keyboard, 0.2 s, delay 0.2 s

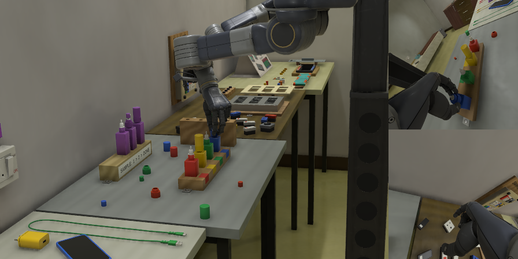R -19 406 2117, -1 100 0, -69 0 72, 47, tips 15 4 124, 15 89 125, 6 43 74, -10 40 66, -22 39 60. L 45 475 1750, -1 100 1, -42 -1 91, 20, tips 15 -29 124, 24 -64 125, 6 -65 125, -10 -43 56, -22 -41 51. Base. Camera 576, -1 26 97, 100 4 0

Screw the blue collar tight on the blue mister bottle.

R> x1 L> q22 z11 thumb 0 3 0 index 0 -3 0 middle 0 -4 0 ring 0 1 2 little 0 0 2
